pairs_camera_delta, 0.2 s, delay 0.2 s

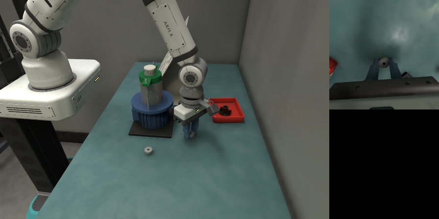R 87 80 711, 3 82 57, -77 39 -51, 23. Base. Camera 491, -3 -82 -57

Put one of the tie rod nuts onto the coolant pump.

position x=-10 y=-71 z=-38 rotation rx=-0.3 ry=-5.8 rz=-4.2 grip=-23 | base forward=+0 left=+0 turn_left=+0.0
